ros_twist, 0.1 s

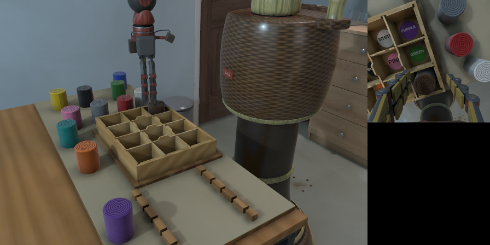R 481 -34 892, 1 0 -100, -15 -99 0, 74. Base. Camera 757 877 1257, -36 -81 -45, -91 41 0

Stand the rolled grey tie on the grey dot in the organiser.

twist: {linear: {x: 0.202, y: -0.122, z: -0.004}, angular: {x: 0.01, y: 0.02, z: -0.21}}
gripper: {position: 0.074}
cmd_vel: {linear: {x: 0.000, y: 0.000}, angular: {z: 0.00}}
